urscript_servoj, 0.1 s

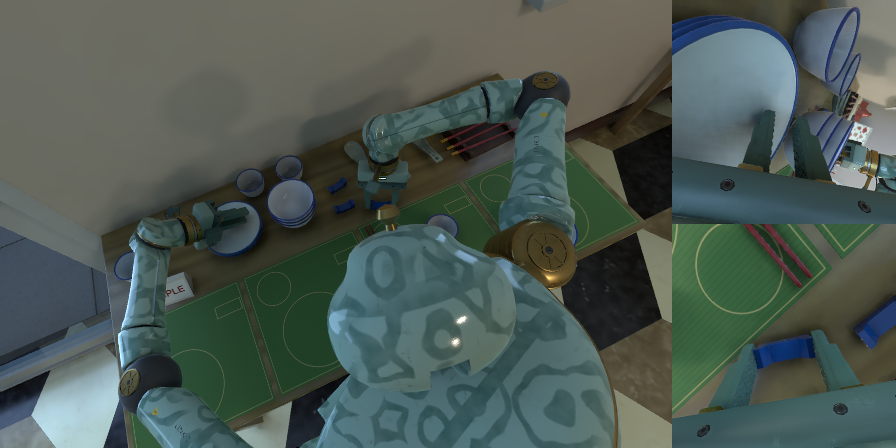R joints 123 65 -113 119 130 -89 -54, 455 -267 20, -16 19 -97, 76 64 0, 52. L joints 95 18 -81 53 -71 76 -8, 675 5 44, -8 -82 -56, -5 -56 83, 19. Torso joints 136. Base. Camera 178 66 784, 37 -25 -89, -69 -71 -9
servoj([2.1412, 1.1322, -1.9738, 2.0769, 2.2647, -1.5498, -0.9495]) # right
rq_move(133) # right
servoj([1.6651, 0.3199, -1.4061, 0.9198, -1.2362, 1.3238, -0.1449]) # left
rq_move(211) # left
set_torso([0.136])
set_base([0.000, 0.000, 0.0000])

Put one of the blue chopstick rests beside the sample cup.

servoj([2.1604, 1.1443, -1.9693, 2.0870, 2.2890, -1.5762, -0.9474]) # right
rq_move(156) # right
servoj([1.6673, 0.3349, -1.4100, 0.9177, -1.2384, 1.3428, -0.1586]) # left
rq_move(208) # left
set_base([0.000, 0.000, 0.0002])
